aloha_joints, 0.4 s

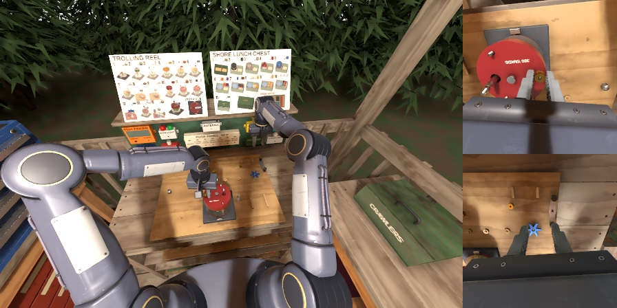R joints 1 57 8 39 -27 87 1, 656 -240 184, 0 0 -100, 9 -100 0, 38. L joints 2 40 38 105 -46 64 -129, 415 51 136, 0 0 -100, 17 99 0, 20. Torso joints 566. Base. Camera 55 -11 723, 71 -10 -70, -14 -99 0
[0.027, 0.697, 0.667, 1.831, -0.808, 1.113, -2.244, 0.18, 0.014, 0.994, 0.134, 0.674, -0.468, 1.510, 0.011, 0.35, 0.566, 0.000, 0.000, 0.000]

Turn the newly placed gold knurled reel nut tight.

[-0.107, 0.641, 0.475, 1.832, -0.687, 1.040, -1.433, 0.28, 0.014, 0.994, 0.134, 0.674, -0.468, 1.510, 0.011, 0.35, 0.566, 0.000, 0.000, 0.000]
